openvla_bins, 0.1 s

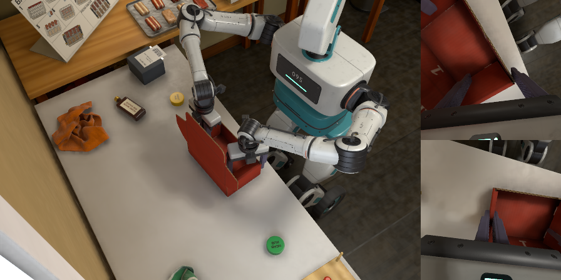R -15 -21 1615, 3 54 84, 60 66 -45, 8. L 126 99 1536, 3 49 87, 97 -21 9, 104. Base. Camera 1388, -3 -55 -84

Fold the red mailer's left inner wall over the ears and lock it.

128 128 128 128 128 128 0 128 128 128 128 128 128 207 128 128 128
